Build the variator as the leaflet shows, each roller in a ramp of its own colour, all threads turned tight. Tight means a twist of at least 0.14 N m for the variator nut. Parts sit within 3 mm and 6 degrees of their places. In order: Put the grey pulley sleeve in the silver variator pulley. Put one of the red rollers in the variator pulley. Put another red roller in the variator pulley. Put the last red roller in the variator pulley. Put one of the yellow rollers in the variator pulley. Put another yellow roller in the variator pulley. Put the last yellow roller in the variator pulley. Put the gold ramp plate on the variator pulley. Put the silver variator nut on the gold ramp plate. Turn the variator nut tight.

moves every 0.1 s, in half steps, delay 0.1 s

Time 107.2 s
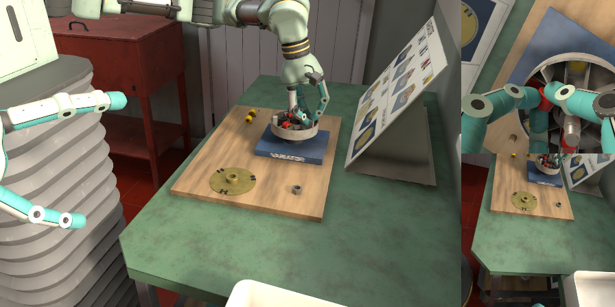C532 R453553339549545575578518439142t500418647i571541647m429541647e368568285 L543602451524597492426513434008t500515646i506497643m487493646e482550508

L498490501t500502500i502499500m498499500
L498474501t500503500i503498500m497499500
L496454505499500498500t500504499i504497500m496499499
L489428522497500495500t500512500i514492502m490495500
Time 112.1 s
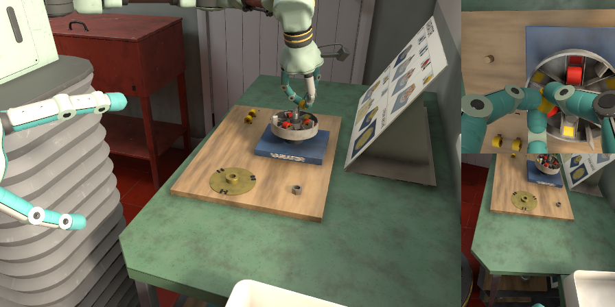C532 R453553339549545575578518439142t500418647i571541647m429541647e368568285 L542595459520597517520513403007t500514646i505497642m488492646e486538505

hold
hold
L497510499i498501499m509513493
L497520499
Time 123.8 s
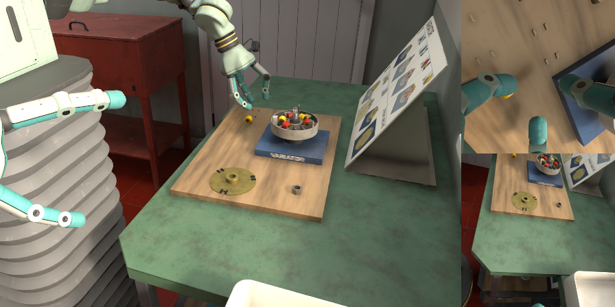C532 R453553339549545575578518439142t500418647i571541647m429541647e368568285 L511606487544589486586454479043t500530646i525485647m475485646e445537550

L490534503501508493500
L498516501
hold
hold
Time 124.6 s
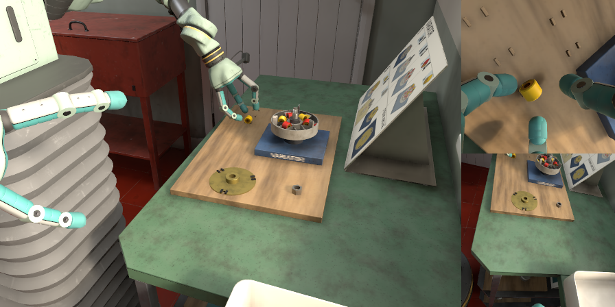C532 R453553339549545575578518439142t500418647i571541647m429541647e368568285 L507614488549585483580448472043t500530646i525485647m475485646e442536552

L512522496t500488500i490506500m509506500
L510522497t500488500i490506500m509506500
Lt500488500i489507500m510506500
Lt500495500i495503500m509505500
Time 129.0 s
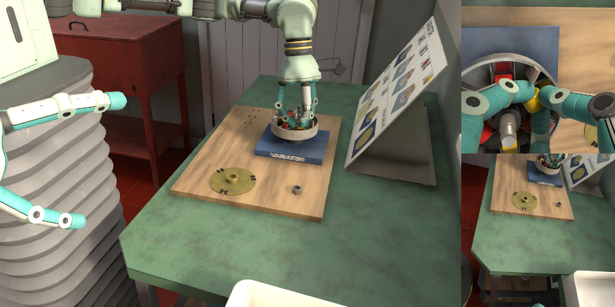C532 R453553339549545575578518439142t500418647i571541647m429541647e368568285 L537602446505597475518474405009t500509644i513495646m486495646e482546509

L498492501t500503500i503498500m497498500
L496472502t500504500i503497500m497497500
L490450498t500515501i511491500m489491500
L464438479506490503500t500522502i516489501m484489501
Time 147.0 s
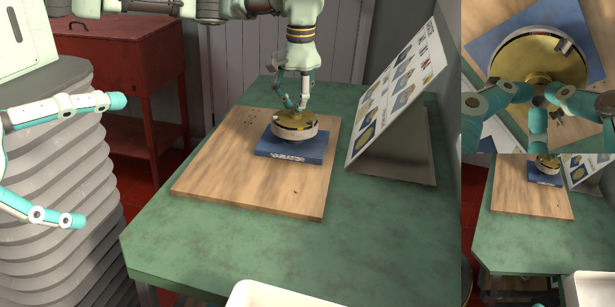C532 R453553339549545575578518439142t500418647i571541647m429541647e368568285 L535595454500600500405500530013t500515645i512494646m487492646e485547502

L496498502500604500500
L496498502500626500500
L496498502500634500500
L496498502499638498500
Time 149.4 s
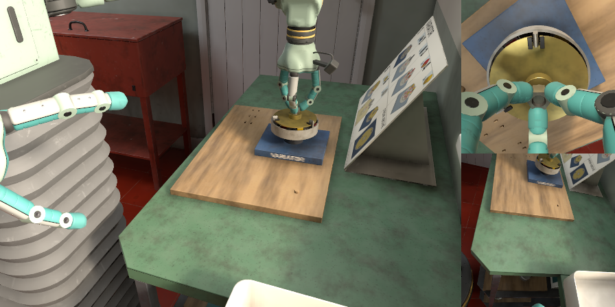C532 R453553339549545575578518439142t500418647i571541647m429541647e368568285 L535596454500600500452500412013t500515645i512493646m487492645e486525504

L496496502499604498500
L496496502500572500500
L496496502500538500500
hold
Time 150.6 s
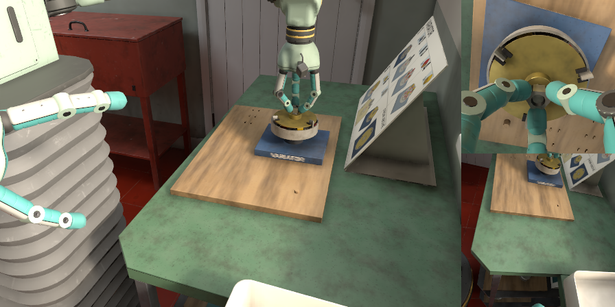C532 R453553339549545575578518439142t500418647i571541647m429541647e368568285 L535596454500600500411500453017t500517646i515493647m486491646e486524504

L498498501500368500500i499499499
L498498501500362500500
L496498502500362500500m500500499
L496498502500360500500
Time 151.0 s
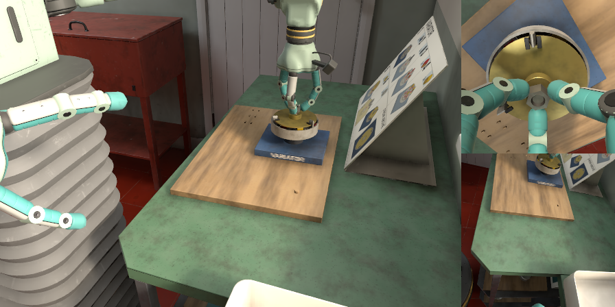C532 R453553339549545575578518439142t500418647i571541647m429541647e368568285 L535596454500600500468500405020t500518646i515491646m484491646e486526504

L498498501500360500500t500499500
L498498501500360500500
L498496501500362500500
L498496501500362500500t500499499
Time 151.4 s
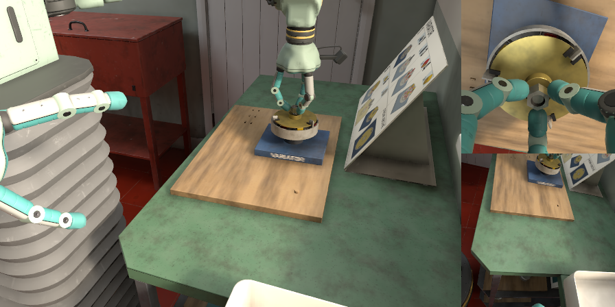C532 R453553339549545575578518439142t500418647i571541647m429541647e368568285 L535596454500600500552500414020t500518646i516491646m484490645e486528504

L496498502498362501500i501499500e500528496
L498498501498360501500
L496498502501360502500
L498498501501360502500t500500501
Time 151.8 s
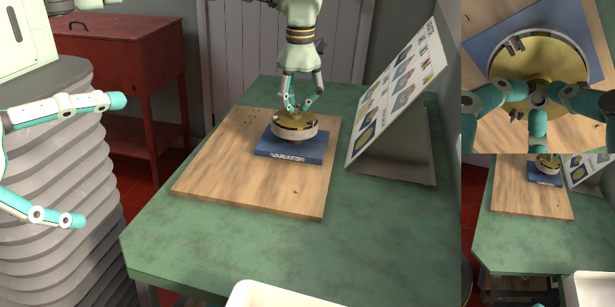C532 R453553339549545575578518439142t500418647i571541647m429541647e368568285 L535596454500600500599500484021t500518645i516490646m484490645e486532505

L498498501501360502500t500500501
L498498501500360500500t500500501
L496498502500362500500t500501500i501500500m499500501
L496498502500362500500
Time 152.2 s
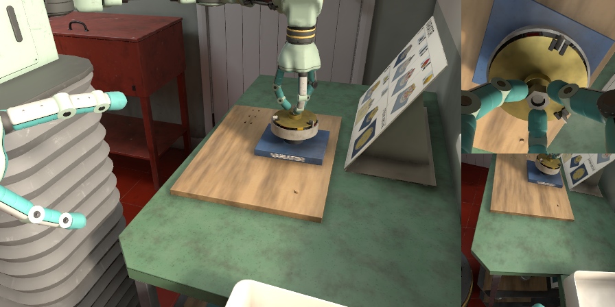C532 R453553339549545575578518439142t500418647i571541647m429541647e368568285 L535596454500600500576500565021t500518646i516490646m484490645e486536504

L496498502500362500500t500501500
L498496501500360500500t500501500
L498498501500360500500t500501500m499500500
L498498501498364501500t500501500i501500500
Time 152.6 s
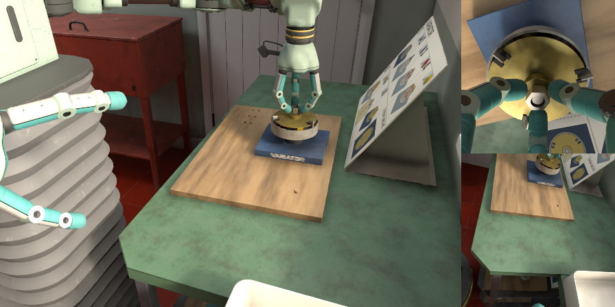C532 R453553339549545575578518439142t500418647i571541647m429541647e368568285 L535596454500600500499500600023t500519646i517490646m483490646e485540504

L498498501498384501500
L498498501500410500500
L498498501500446500500
hold
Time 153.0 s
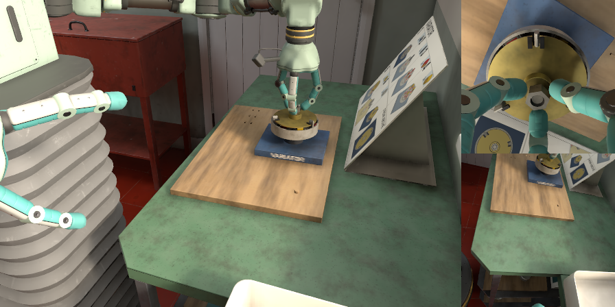C532 R453553339549545575578518439142t500418647i571541647m429541647e368568285 L535596454501600500432501573024t500520646i518490646m482490646e485544504

hold
hold
L498496501500504500500t500497500i497502500m503501500
L498496501500508500500t500496500i496502500m508504500
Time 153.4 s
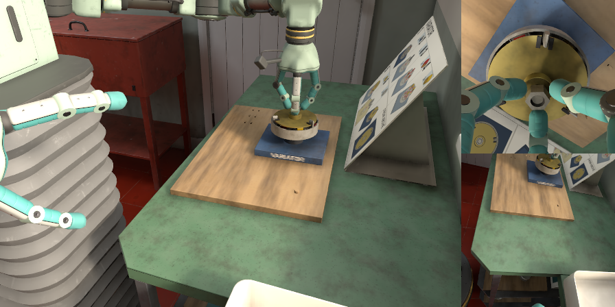C532 R453553339549545575578518439142t500418647i571541647m429541647e368568285 L535596454500600500424500565024t500520646i518490646m482490646e485544504

L498496501500512500500t500496500i496502500m505503500
L497498499500516500500t500496500i496502500m504502500
L496498500500532500500t500501500i499500500m501501500
L496498502500554500500t500495498i492504496m509504496
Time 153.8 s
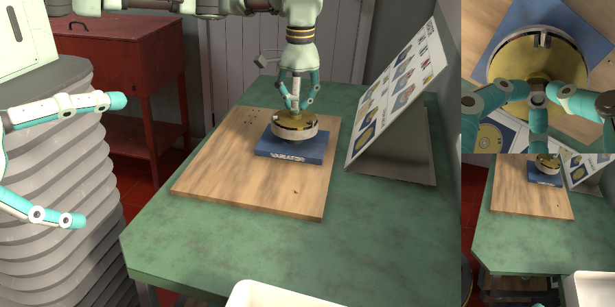C532 R453553339549545575578518439142t500418647i571541647m429541647e368568285 L535596454500600500429500570017t500516647i515492647m486492647e485544504

L496498502500588500500t500489495i487508492m516508491
L498498501500614500500t500487494i485510490m519509489
L498496501499630498500t500490495i487509492m516508491
L498496501499636498500t500489494i486510491m517509490
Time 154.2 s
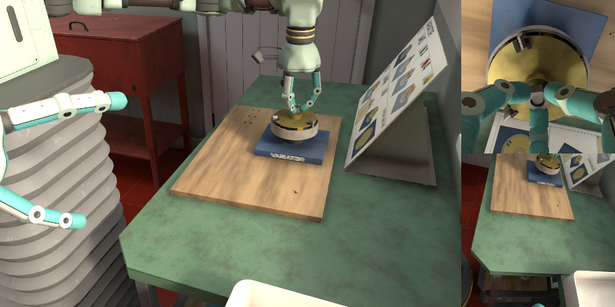C532 R453553339549545575578518439142t500418647i571541647m429541647e368568285 L535596454500600500469500595014t500515646i513492646m487493646e485541504

L496496502499638498500t500488493i484510490m519509488
L496496502500638500500t500487493i483511489m520510488
L496496502500636500500
L496496502499636498500i483510490
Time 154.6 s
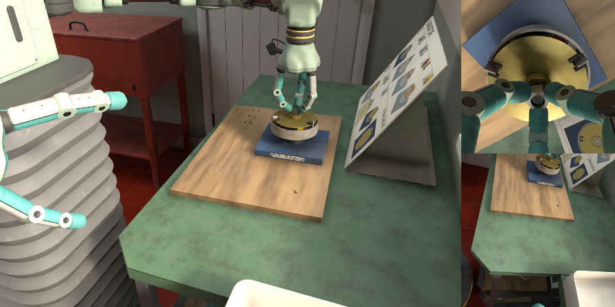C532 R453553339549545575578518439142t500418647i571541647m429541647e368568285 L535596454500600500551500586014t500515645i513492646m487493646e486537505

L496496502499638498500
L496496502499638498500
L496496502501638497500
L496496502501636497500
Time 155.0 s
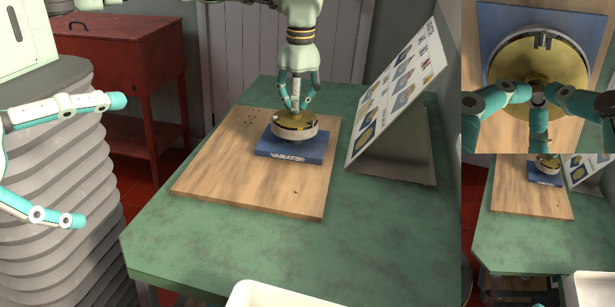C532 R453553339549545575578518439142t500418647i571541647m429541647e368568285 L535596454500600500598501517013t500515646i513493646m487493646e486533505

L498496501499638498500
L498496501500638500500
L498496501500638500500
L498496501501638497500
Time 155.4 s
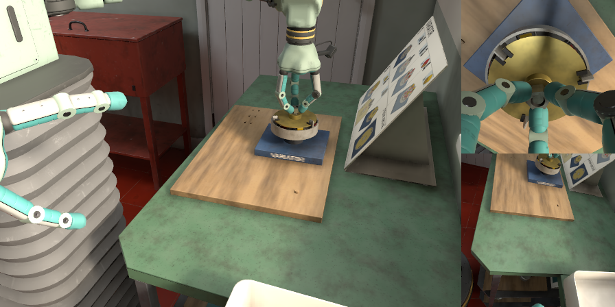C532 R453553339549545575578518439142t500418647i571541647m429541647e368568285 L535596454500600500578500437014t500515646i513493646m487493646e486530504

L498496501499636498500
L498496501499638498500
L498496501500638500500
L498496501499638498500
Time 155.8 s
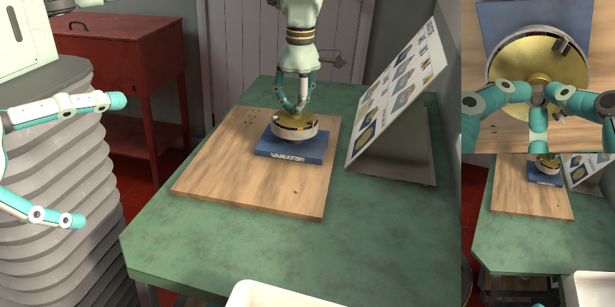C532 R453553339549545575578518439142t500418647i571541647m429541647e368568285 L535596454500600500503500400014t500515646i513493646m488493646e486527504

L498494501499636498500
L498496501499634498500
L498496501500616500500
L498496501500590500500
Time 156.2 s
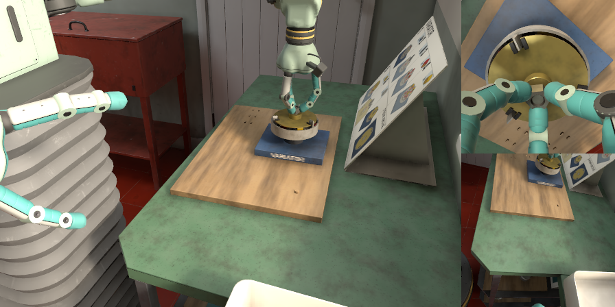C532 R453553339549545575578518439142t500418647i571541647m429541647e368568285 L535596454500600500427500432014t500515646i513493646m488493646e486524504

L498494501500554500500
Lt500492496i489507494m514506492
hold
hold
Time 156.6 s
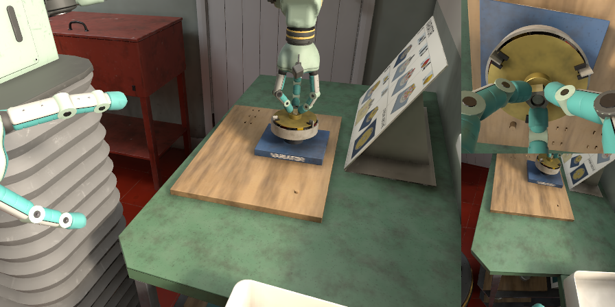C532 R453553339549545575578518439142t500418647i571541647m429541647e368568285 L535596454500600500406500467014t500515646i513493646m488493646e486523503

L497496499
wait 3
L496494497
Lt500490496i487506493m515507492
Lt500489494i485507491m517508490
Lt500488494i483509490m519509489
Lt500487494m519510488
hold
L497494499500498500500t500494497i491505495m510505494
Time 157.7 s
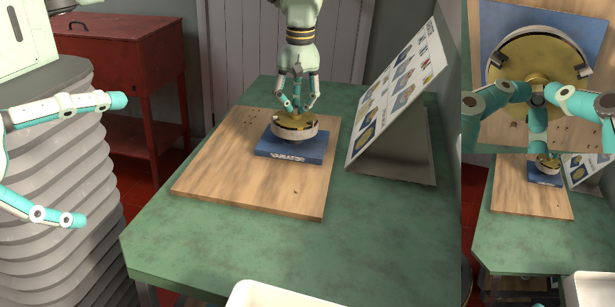C532 R453553339549545575578518439142t500418647i571541647m429541647e368568285 L535596454500600500406500467014t500515646i513493646m488493646e486523503

L497494499500494500500t500500499i500501500m501500500
L497494499500482500500t500502500i501499500m499499500
L497496499500464500500t500503500i502499500m498499500
L497496499500434500500i502499500
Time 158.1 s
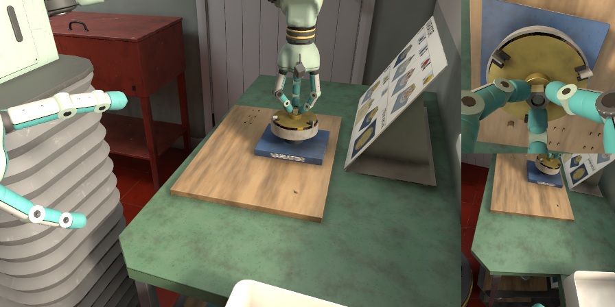C532 R453553339549545575578518439142t500418647i571541647m429541647e368568285 L535596454500600500408500461018t500517646i515492646m485491647e486523503

L498498501500400500500i502499500m499500499
L496498502500376500500
L496498502500364500500
L496498502500362500500
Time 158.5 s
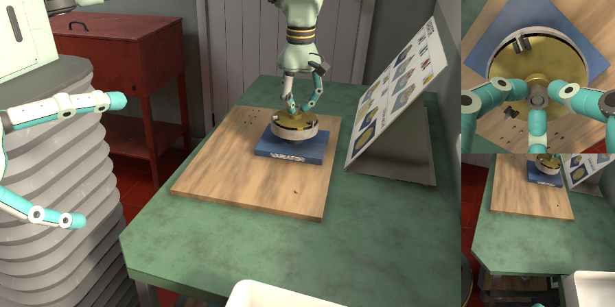C532 R453553339549545575578518439142t500418647i571541647m429541647e368568285 L535596453500600500448500415022t500518646i517491646m484490647e486524503

L498498501500360500500
L498498501500360500500t500501500m499499500e503524496
L498498501500360500500i501499500
L497498504501362502500
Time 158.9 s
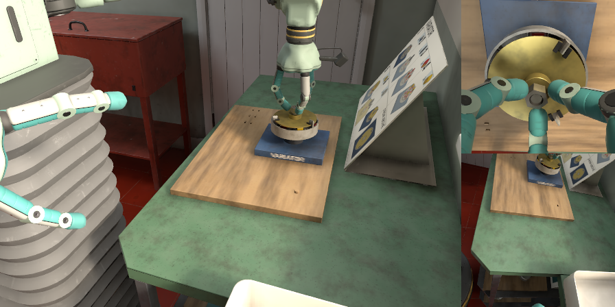C532 R453553339549545575578518439142t500418647i571541647m429541647e368568285 L535596453500600500532500405022t500519646i517491646m483490646e486527504

L497496504500362500500
L496498502500360500500t500501500
L496498502500360500500
L498498501500360500500
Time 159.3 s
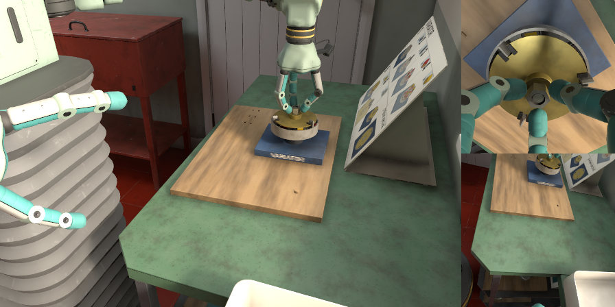C532 R453553339549545575578518439142t500418647i571541647m429541647e368568285 L535596454500600500593500463024t500520646i518490646m483490646e486531504

L498498501498362501500t500501501
L498498501498362501500
L498498501501362502500
L498498501501360502500
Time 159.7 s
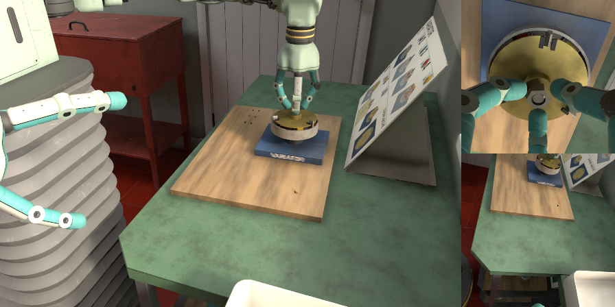C532 R453553339549545575578518439142t500418647i571541647m429541647e368568285 L535596454500600499588500547025t500521647i518490646m483490646e486534505

L497498499501360502500
L496498502500360500500
L498496501500362500500
L498498501500362500500
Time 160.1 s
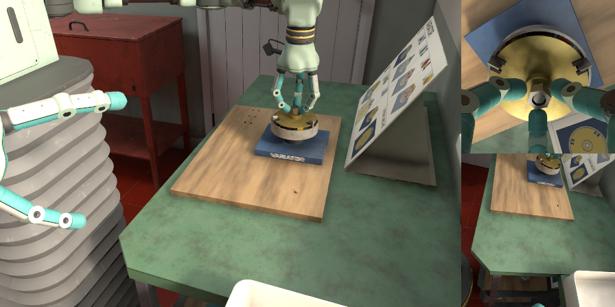C532 R453553339549545575578518439142t500418647i571541647m429541647e368568285 L535596454500600500521500598025t500521647i518490646m483490646e486538504

L498498501500360500500
L496498502500372500500
L497498499500396500500e501526488
L497498499498430501500
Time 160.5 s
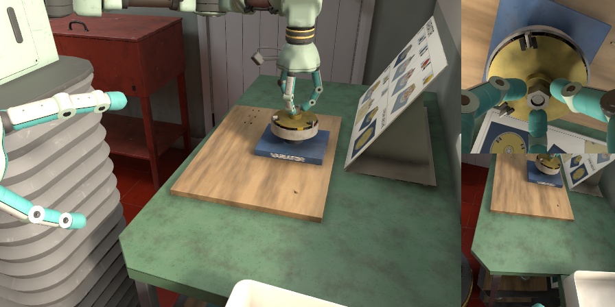C532 R453553339549545575578518439142t500418647i571541647m429541647e368568285 L535596454500600500442500581025t500521647i518490646m483490646e485542504

L497498499498462501500
L498496501500486500500
hold
hold
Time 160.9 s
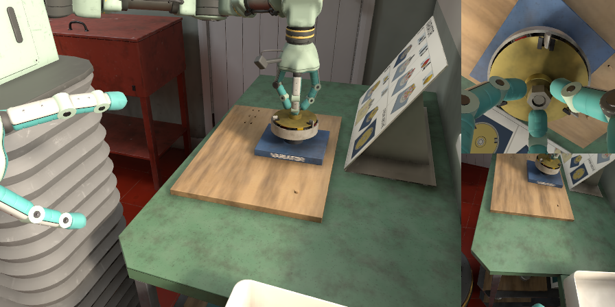C532 R453553339549545575578518439142t500418647i571541647m429541647e368568285 L535596453500600500424500565025t500521647i518490646m483490646e485545503

L497498504
L497498504500502500500t500495500i496502500m504502500
L496498502500504500500
L498498501500508500500t500494500m504503500
L498498501500512500500t500494500i496502500m502501500
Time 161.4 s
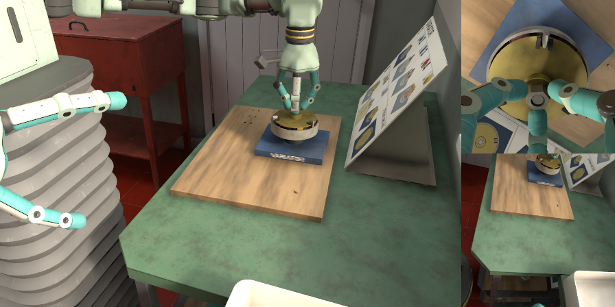C532 R453553339549545575578518439142t500418647i571541647m429541647e368568285 L535596454500600500425500566019t500517647i515491646m485491647e485544503

L498498501500526500500t500499500i496502500m499500500
L498498501500542500500t500494497i494504497m507504497
L498498501500570500500t500489494i487508492m515508492
L498498501499600498500
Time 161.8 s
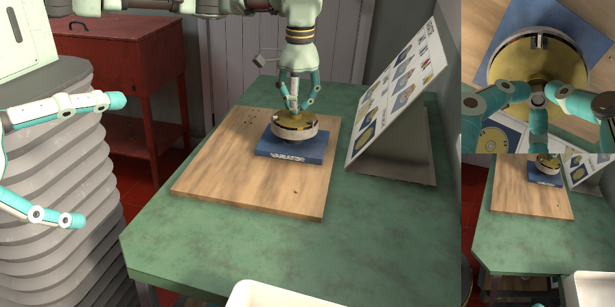C532 R453553339549545575578518439142t500418647i571541647m429541647e368568285 L535596454500600500436500577016t500515647i513492647m485492647e485543503

L498496501499624498500
L498496501499634498500t500489494m515508492
L497496499500638500500t500487493i486509491m516509490
L497496499500638500500t500486492i484510489m518510489
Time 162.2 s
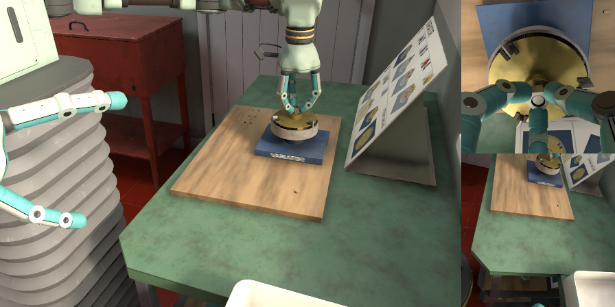C532 R453553339549545575578518439142t500418647i571541647m429541647e368568285 L535596454500600500500500600014t500515647i513493646m486492646e485540504

L497496499500638500500t500485492i483510489m519510489
L497496499499638498500
L497496499499638498500
L497496499499638498500
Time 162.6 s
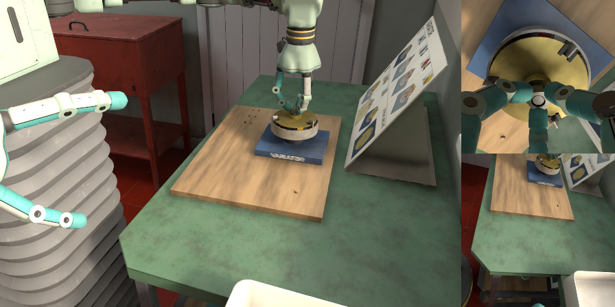C532 R453553339549545575578518439142t500418647i571541647m429541647e368568285 L535596454500600500576500565013t500515646i513493646m487493646e486536505

L497496499500636500500
L497496499500636500500
L497496499499638498500
L497496499499638498500
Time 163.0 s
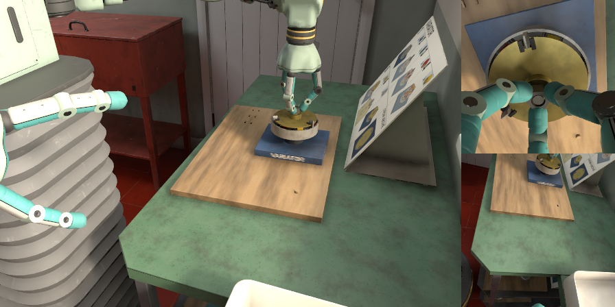C532 R453553339549545575578518439142t500418647i571541647m429541647e368568285 L535596454499600500599501486013t500515646i513493646m487492646e486532504

L496494500499638498500
L496494500500638500500
L497496499499638498500
L497494499499638498500
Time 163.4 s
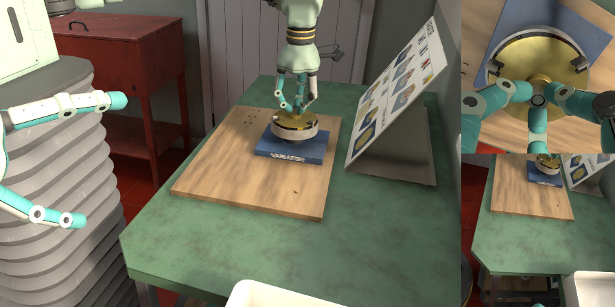C532 R453553339549545575578518439142t500418647i571541647m429541647e368568285 L535596454500600500562500422013t500514646i513493646m488492646e486529504

L496494500499638498500i482509489m517511489
L496496500500636500500
L497496499500636500500
L498494501499638498500
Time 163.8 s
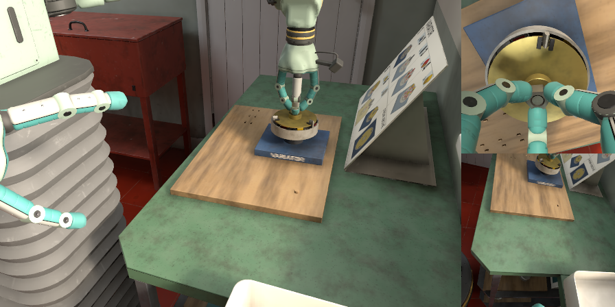C532 R453553339549545575578518439142t500418647i571541647m429541647e368568285 L535596454500600500471500404013t500514646i513493646m487492646e486526504

L496494502499626498500
L496494502499604498500
L498496501500570500500
L498494501500538500500t500488494i485508491m514510491
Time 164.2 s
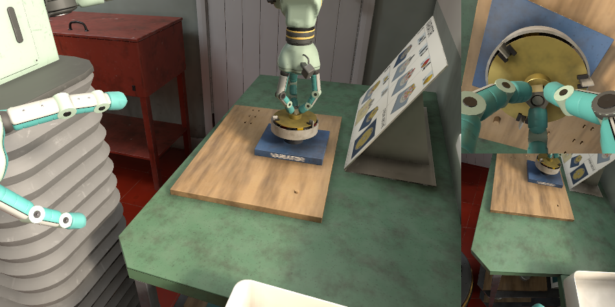C532 R453553339549545575578518439142t500418647i571541647m429541647e368568285 L535596454500600500412500452013t500514646i513493646m487492646e486524503

Lt500490495i488506493m512508493
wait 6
L497494504
hold
hold
L498494501500496500500t500495498i493503497m506504497
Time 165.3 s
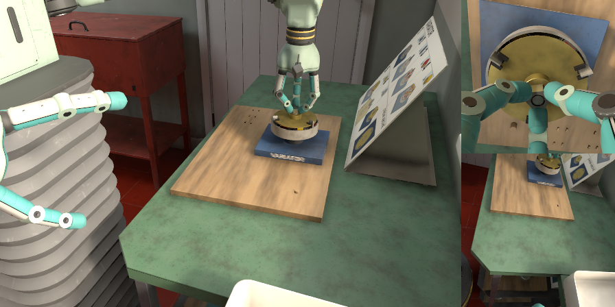C532 R453553339549545575578518439142t500418647i571541647m429541647e368568285 L535596454500600500405500467014t500515646i513493646m487492646e486523503

L498494501500490500500t500499500i499500500m501500500
L496494502500472500500t500501500i501499500m499499500
L496496502500450500500t500502500i502498500m498499500
L496496502500416500500t500503499i503498499m497499499
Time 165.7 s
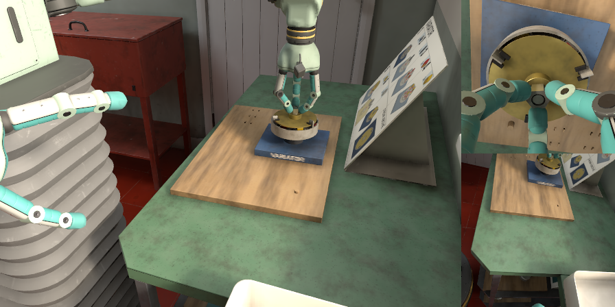C532 R453553339549545575578518439142t500418647i571541647m429541647e368568285 L535596454500600500408500461017t500516647i514492647m486491647e486523503

L498498501500388500500
L498498501500370500500m498499500
L496500502501362502500t500501500i501500500
L498498501500360500500i501500501
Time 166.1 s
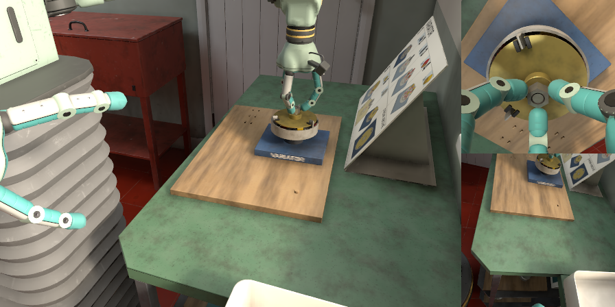C532 R453553339549545575578518439142t500418647i571541647m429541647e368568285 L535596454500600500448500415023t500519646i517490646m483490646e486525504

L496498502500360500500t500501500
L498498501500362500500
L498498501500362500500
L498498501501360502500
